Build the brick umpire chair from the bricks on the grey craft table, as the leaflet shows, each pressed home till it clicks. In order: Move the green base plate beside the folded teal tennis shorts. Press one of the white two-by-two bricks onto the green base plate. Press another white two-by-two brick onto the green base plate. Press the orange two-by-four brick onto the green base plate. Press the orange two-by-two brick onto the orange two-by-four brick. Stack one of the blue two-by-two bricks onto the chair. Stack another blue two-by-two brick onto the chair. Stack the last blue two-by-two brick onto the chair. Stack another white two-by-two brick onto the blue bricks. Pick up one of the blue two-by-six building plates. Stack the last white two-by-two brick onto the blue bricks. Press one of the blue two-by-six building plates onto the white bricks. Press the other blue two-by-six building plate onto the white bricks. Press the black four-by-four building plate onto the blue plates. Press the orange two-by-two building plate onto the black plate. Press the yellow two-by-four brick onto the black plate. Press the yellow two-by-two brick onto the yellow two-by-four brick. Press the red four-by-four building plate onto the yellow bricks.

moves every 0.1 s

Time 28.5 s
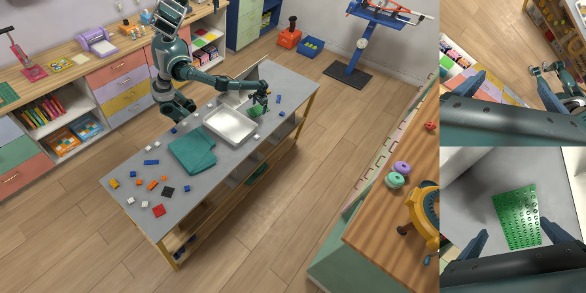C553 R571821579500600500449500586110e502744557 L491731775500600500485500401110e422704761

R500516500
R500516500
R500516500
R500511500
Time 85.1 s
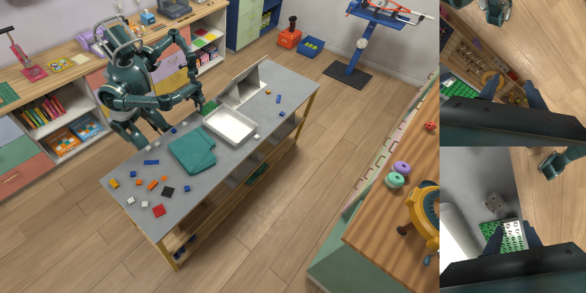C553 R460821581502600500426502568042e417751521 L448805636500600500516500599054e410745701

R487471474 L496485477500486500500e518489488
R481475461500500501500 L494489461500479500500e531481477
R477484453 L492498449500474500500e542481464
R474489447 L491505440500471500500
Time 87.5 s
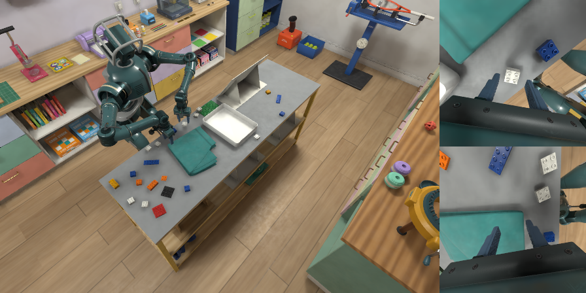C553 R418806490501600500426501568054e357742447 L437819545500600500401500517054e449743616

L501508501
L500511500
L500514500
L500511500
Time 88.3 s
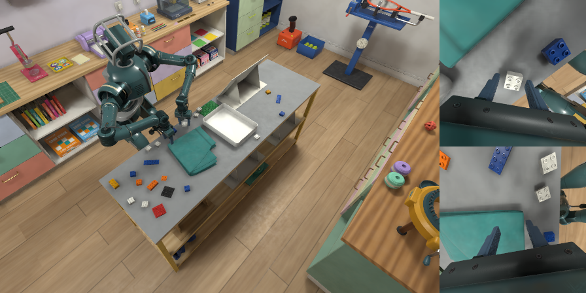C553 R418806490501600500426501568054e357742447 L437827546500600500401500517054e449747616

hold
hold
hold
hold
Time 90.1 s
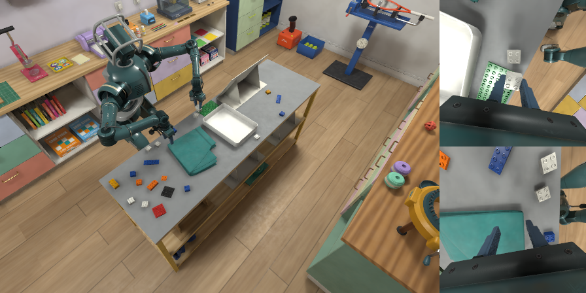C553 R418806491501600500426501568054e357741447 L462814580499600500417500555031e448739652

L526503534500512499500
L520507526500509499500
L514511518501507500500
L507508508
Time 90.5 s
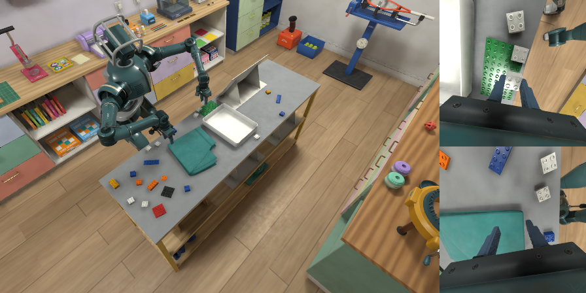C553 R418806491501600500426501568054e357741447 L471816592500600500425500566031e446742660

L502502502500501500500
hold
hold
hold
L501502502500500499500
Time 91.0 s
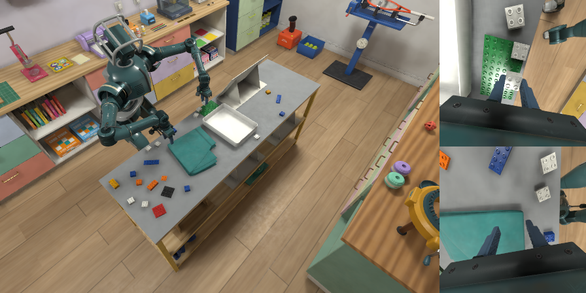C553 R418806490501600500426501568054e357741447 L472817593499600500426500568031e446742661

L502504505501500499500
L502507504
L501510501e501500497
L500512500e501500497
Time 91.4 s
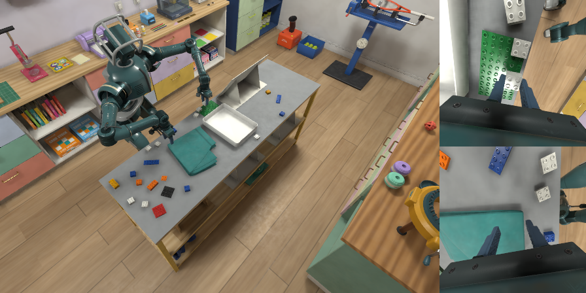C553 R418806491501600500426501568054e357741447 L472820595500600501426500568031e446742661

L500510500e501505498
L500506500e500505501
Le500501500
hold
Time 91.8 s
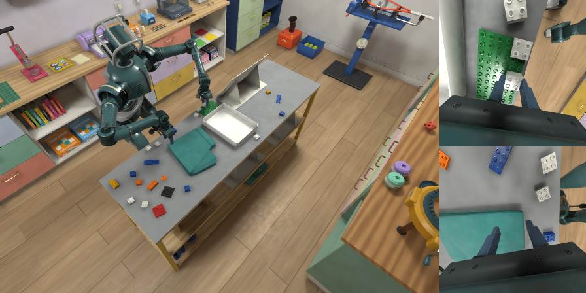C553 R418806491501600500426501568054e357741447 L472823595500600501426500568031e446744660

hold
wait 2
L500501500500501500500
L500502500
L500504500
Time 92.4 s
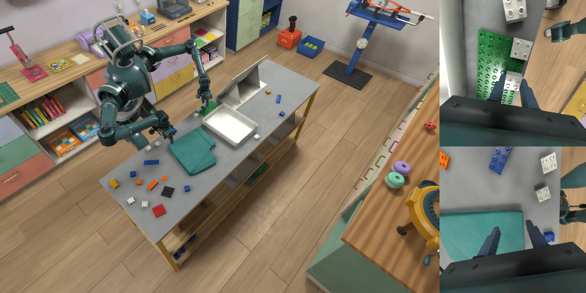C553 R418806490501600500426501568054e357741447 L472824595500600501427500568031e446744660

L500506500
L500507500
L500510500
L500511500500500500500
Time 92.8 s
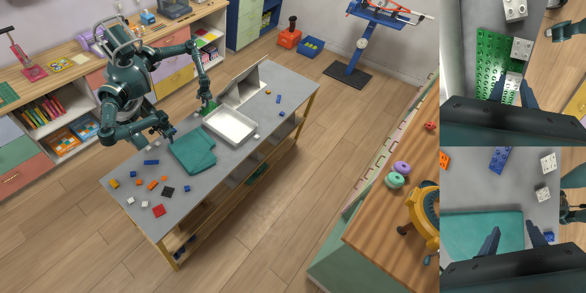C553 R418806491502600500426501568054e357741447 L472825595500600501427499568031e446745660

hold
hold
R499492490500497500500 L500504500
R495485477500494500500 L500500500500500500512
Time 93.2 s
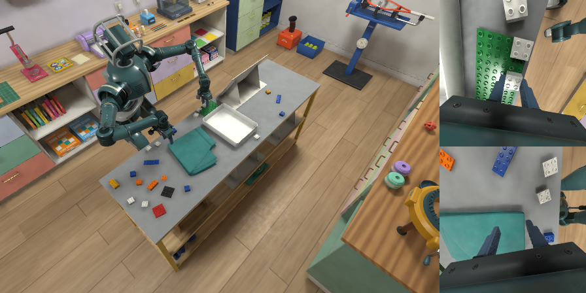C553 R417803487502600500424501565054e355741447 L472825595500600501427499568031e446745660

R490488462500491500500 L500499500
R487496451499489500500 L500498500
R486503444499488500500 L500491500499500500500
R485508441499487500500 L498483500499501500500
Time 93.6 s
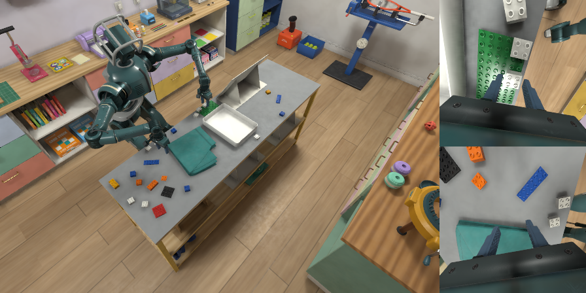C553 R412802465502600500414501551054e340744445 L472822595500600500427500568043e446744661

R484509440499487500500 L486473498499508500500
R484509440499487500500 L471467496500515500500e495482509
R484510440499487500500 L455470494500520500500e495481507
R484510440499487500500 L443477493500523500500
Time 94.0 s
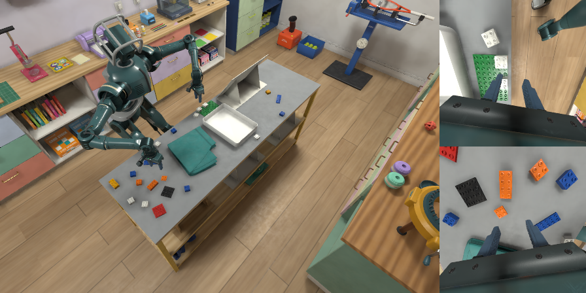C553 R405807439501600501406501534054e330746446 L457809592501600500446501584043e444737664

R485510441498487500500 L439483493500523501500
R485510440498487500500 L439486492501523501512
R485510440499487500500e508497499 L442489492501521500500e504489485
R486510441499487500500 L448493493500519501500e505491483
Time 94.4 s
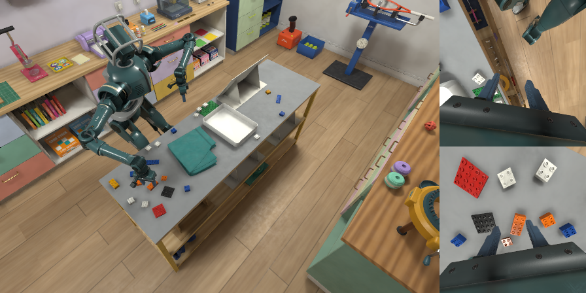C553 R398811412501600501401501515054e330747446 L431803588501600500476500597055e444733661

R487510446498488500500 L460501495500515501500e506497484
R488513453498489501500 L472507496500511501500e505500483
R493515464499491500500 L485506497500506501500e504502492
R496515477499494500500
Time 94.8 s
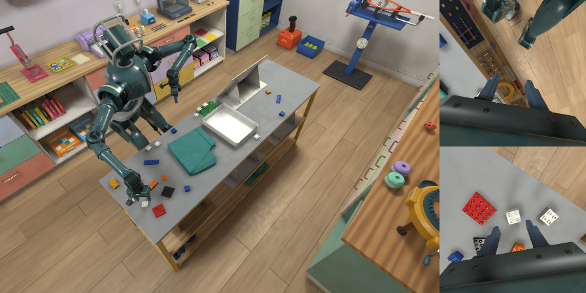C553 R394816395501600501400501501054e340747445 L421805586500600500490500600055e446732655

R499510489499497500500
hold
R501500499
hold
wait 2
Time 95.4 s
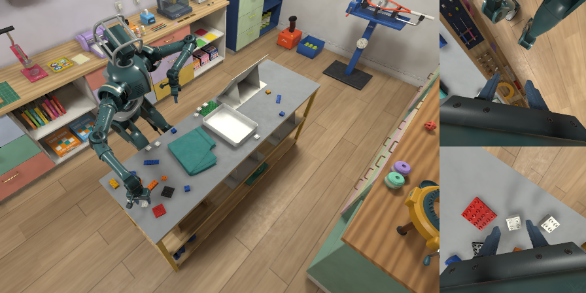C553 R394818392501600500400501498054e343747445 L421805586500600500490500600055e446733655

hold
R499509502500499500500
R499518504
R499518503
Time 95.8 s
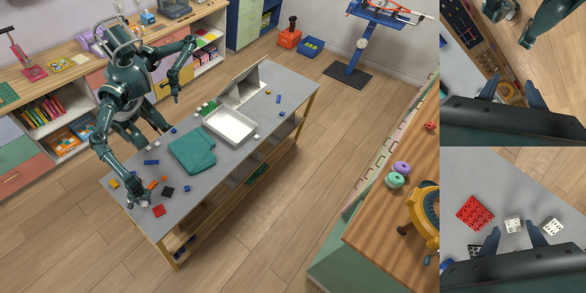C553 R393822393501600500400501497054e342749445 L421805586500600500490500600055e446733655

R500513501
R500508500
R500505500
hold
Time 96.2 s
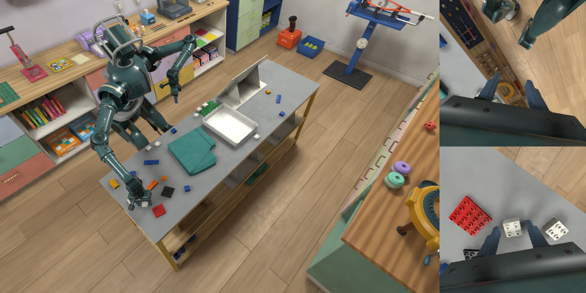C553 R393827393501600500400501497054e343750445 L421805586500600500490500600055e446733655

hold
R500500500500500500468
hold
hold
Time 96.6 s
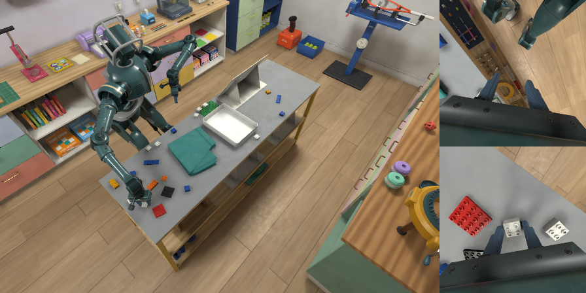C553 R393827393501600500400501497036e343750445 L421805586500600500490500600055e446733655

hold
hold
hold
R500500500500500500491
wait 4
R500492500500500501500
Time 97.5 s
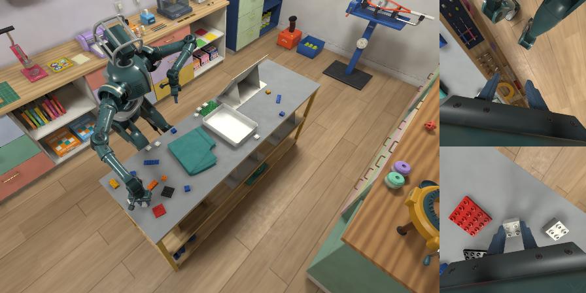C553 R393827393501600500400501497030e343750445 L421805586500600500490500600055e446733655

R501482502500499502500
R504473516500497501500
R508469532500495500500
R512475547501494500500
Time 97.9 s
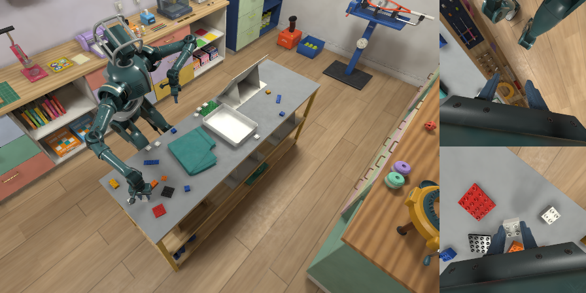C553 R395818398500600499400500494030e337747445 L421805586500600500490500600055e446733655

R515486558501493500500
R517494564501492500500
R516498564501493500500
R516500565501493501500
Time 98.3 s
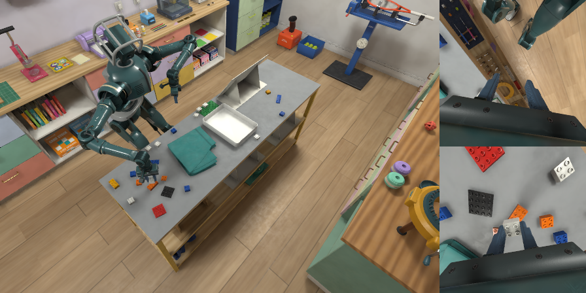C553 R402812427500600499402500482030e330747446 L421805586500600500490500600055e446733655

R517501564501493501500
R518501564502492500500
R519501564502492500500e520496498
R520501564501493500500e529494499
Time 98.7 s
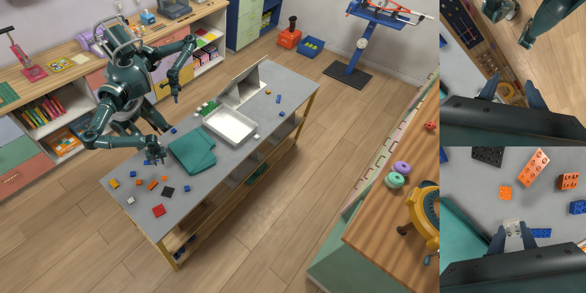C553 R408812451500600499404500472030e335746445 L421805586500600500490500600055e446732655

R521501562501493500500e537493500
R523500561501493500500
R525500561501492500500
R525501560501492500500
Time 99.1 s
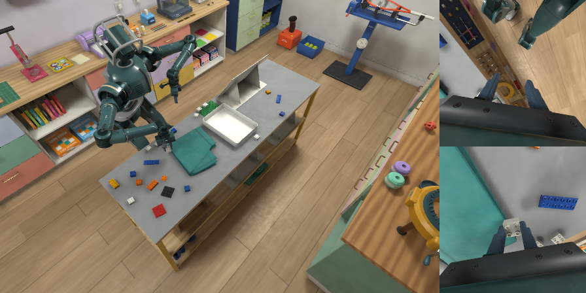C553 R419812482500600499408500460030e354743447 L421805586500600500490500600055e446733655

R527501559501493500500e554494514
R529500557501493500500
R531499557500493500500
R532500556500493500500
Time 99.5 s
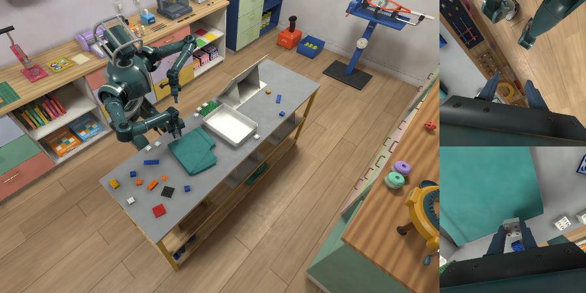C553 R429812505499600500413499452030e379742456 L421805586500600500490500600055e446733655

R534500556501492500500
R535500555501492499500e547500540
R536500554500493499500e543500544
R537500553500493499500e539504548
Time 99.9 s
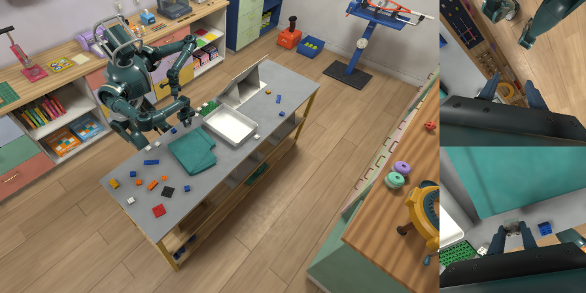C553 R446812533499600499419499441030e401742475 L421805586500600500490500600055e446732655

R538501552500493499500e534505551
R538501552500493499500
R537501551500492499500
R535503547501493499500
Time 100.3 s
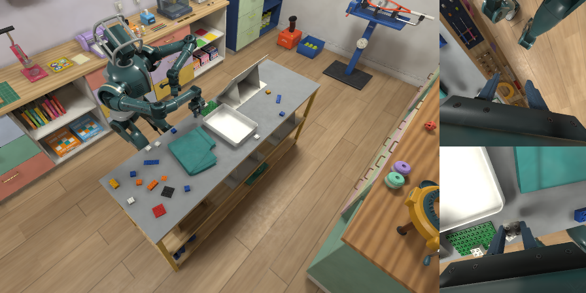C553 R462812557499600499427499432030e414745501 L421805586500600500490500600055e446732655

R532505541501494499500
R524510530500495499500
R516513520500496499500
R509509508
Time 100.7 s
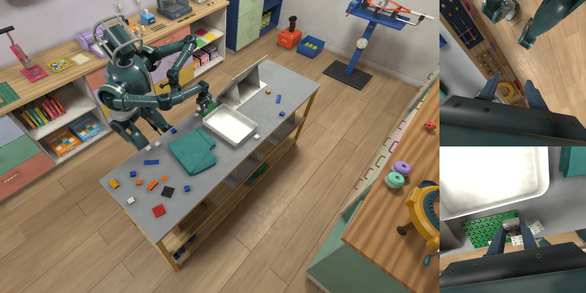C553 R472816572499600500432499427030e417750522 L421805586500600500490500600055e446732655

hold
hold
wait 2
R500500500
R500501499
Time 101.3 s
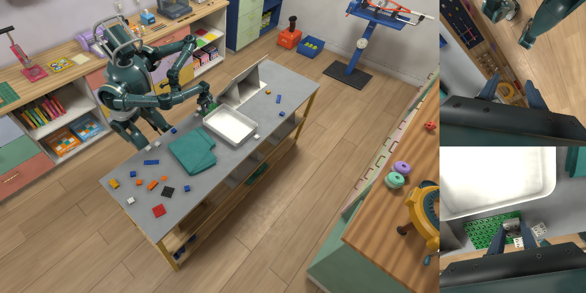C553 R473817572500600500432500426030e417751523 L421805586500600500490500600055e446732655

R499503497500500499500
R498506494
R499508496500500499500
R500510498
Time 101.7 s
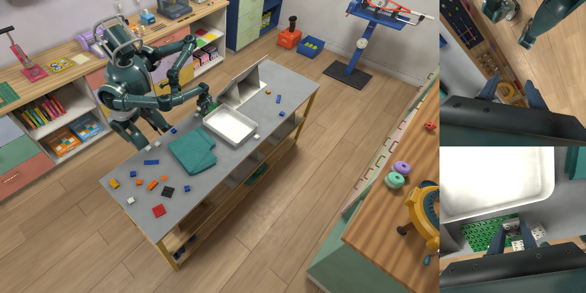C553 R472819571501600500432501426030e417752520 L421805586500600500490500600055e446732655

R500511500
R500511500
R500507500
hold
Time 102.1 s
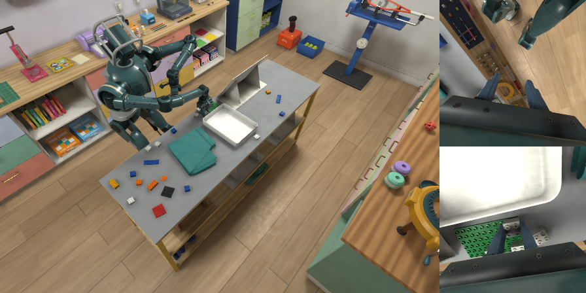C553 R472824570501600500432501426030e417754521 L421805586500600500490500600055e446732655

R500500500
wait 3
R499501500
R499502501
R500504500
R500506500
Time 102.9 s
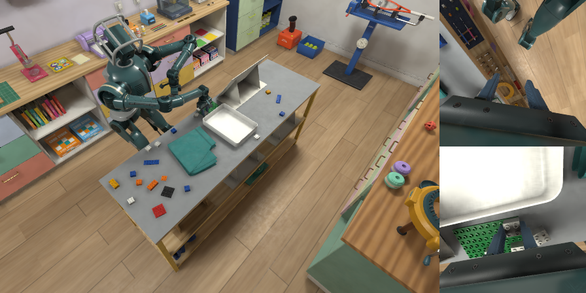C553 R472824571501600500432501426030e417754521 L421805586500600500490500600055e446732655

R500508500
R500510500
R500511500
hold
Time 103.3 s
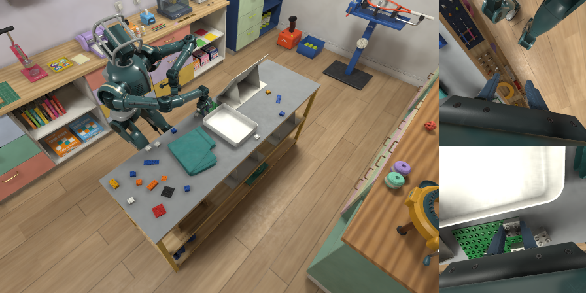C553 R472825571501600500432501426030e417755521 L421805586500600500490500600055e446732655

R500510500
hold
hold
R500505500
R500501500500500500512
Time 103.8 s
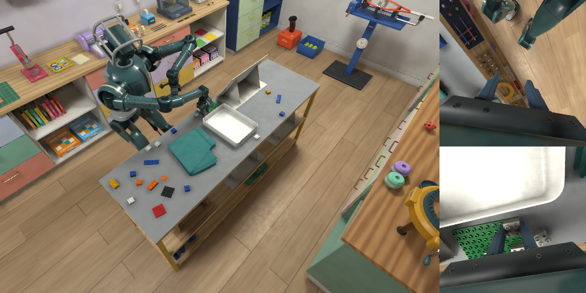C553 R472825571501600500432501426030e417755521 L421805586500600500490500600055e446733655

R500500500
hold
hold
R500498500
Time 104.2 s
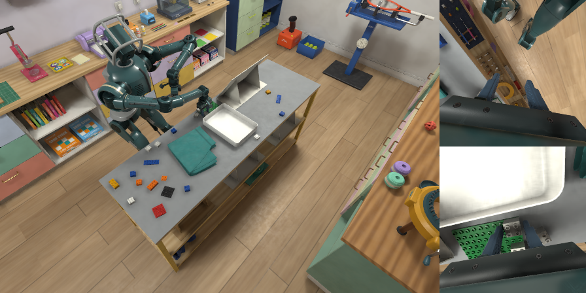C553 R472825571501600500432501426042e417755521 L421805586500600500490500600055e446732655

R500492500500500501500
R500484498500502502500
R501475487500511501500
R503470472500520500500
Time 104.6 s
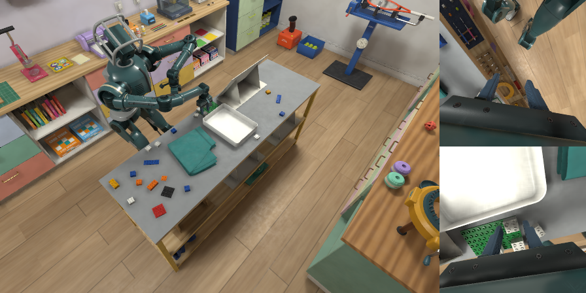C553 R473817566500600500424500435042e417751519 L421805586500600500490500600055e446732655

R504474456500527500500
R505482446500531501500
R506487440500533501500
R506491440500533500512
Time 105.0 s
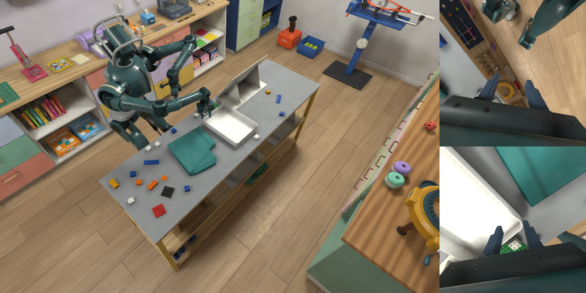C553 R475809542500600500403500477042e415745502 L421805586500600500490500600055e446732655

R505495444500530500500
R505499450500527501500
R504505463500521501500
R502509474500515500500
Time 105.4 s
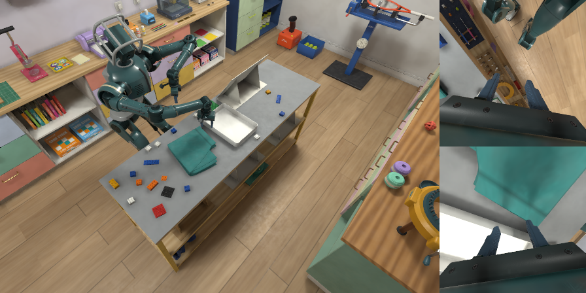C553 R477809523500600500401500514054e411745491 L421805586500600500490500600055e446732655

R501507486500509500500
hold
hold
hold
hold
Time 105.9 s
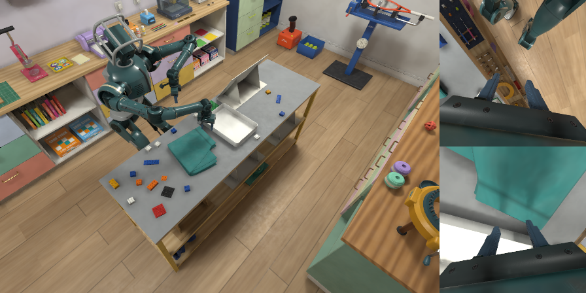C553 R478810521500600500402500520054e410746490 L421805586500600500490500600055e446732655

hold
B500498499
B498494495
B496487489
L499500500 B494481483
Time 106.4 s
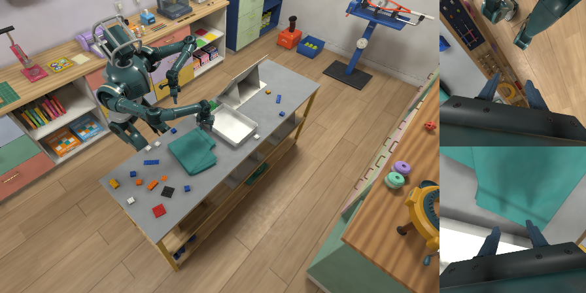C553 R475810517499600500402499521054e407746487 L419805583500600500492500600055e446732651

B492475478
B490471475
B489469473
B489467471
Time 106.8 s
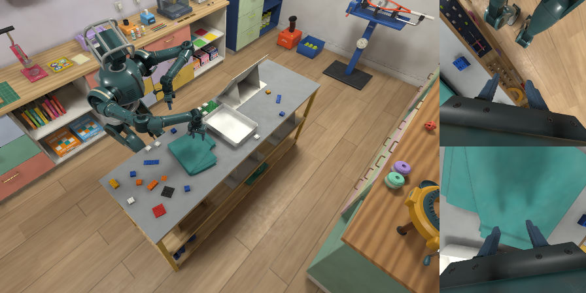C553 R462810496500600500404500528054e392746472 L411805567500600500499500600055e443733633

B489467471
B489469473
B490472475
B491475478
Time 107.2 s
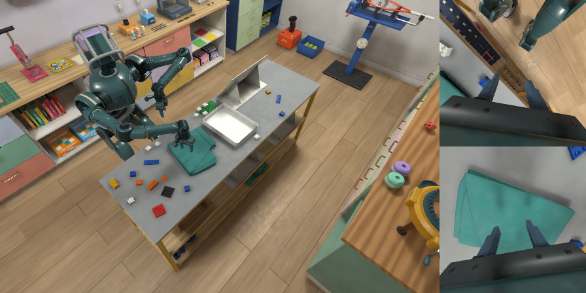C553 R446810475500600500407500536054e374746456 L401805549500600500508500600055e438732612

B493480482
B496486487
B498493494
hold
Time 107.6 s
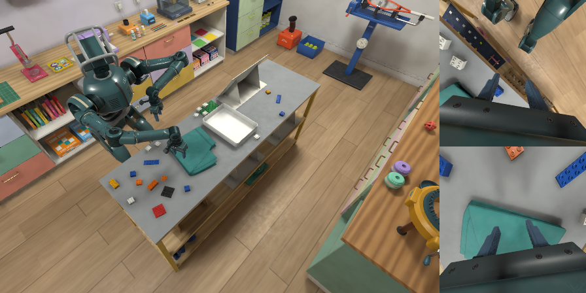C553 R437810465500600500408500540054e364746449 L395805541500600500512500599055e435732603

hold
hold
hold
hold
hold
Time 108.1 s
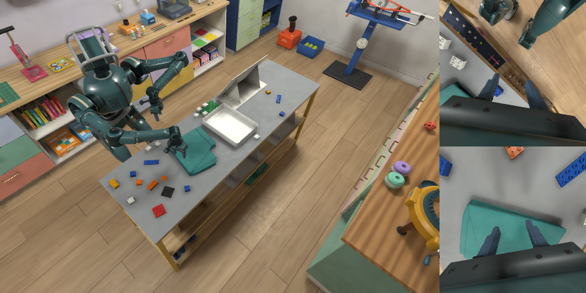C553 R437810465500600500408500540054e365746450 L396805541500600500512500599055e436732603

hold
B500496495
B499489486
B498481476
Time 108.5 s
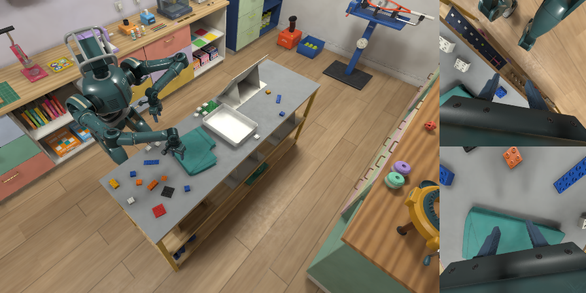C553 R433810460499600500410499543054e362746447 L394805537500600500514500599055e435733599

B497474468
B497471463
B497470461
B497470462
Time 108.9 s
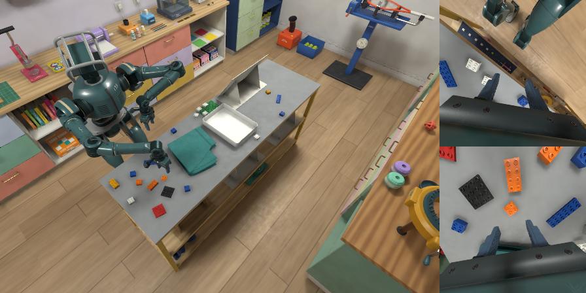C553 R414810437500600500415500553054e342746433 L383805518500600500526500597055e432733576

B497472466
B498478472
B498485479
B499492489
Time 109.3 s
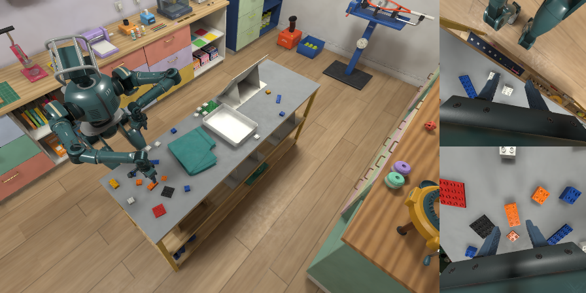C553 R399811423500600501419500559054e325746424 L375805506500600500533500594055e428732558

hold
hold
hold
hold
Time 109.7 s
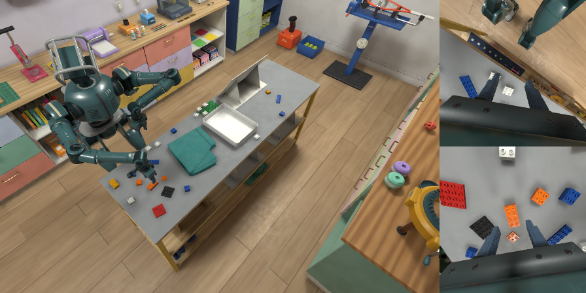C553 R399810423500600500419500559054e325746423 L375805506500600500533500594055e428732557

hold
hold
L501500498500501500500
L504502490500504500500
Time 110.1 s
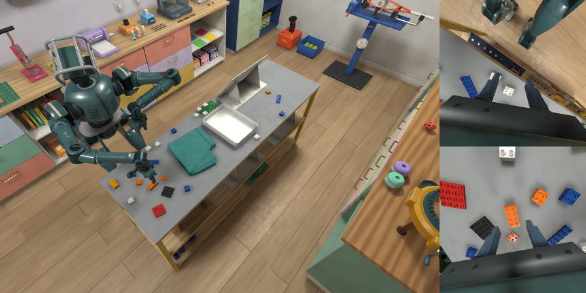C553 R399810423500600500419500559054e325746423 L375805505500600500535500594055e427733557

L507506480500508500500
L510516472500511500500
L511526470500512500500
L508527476500511500500
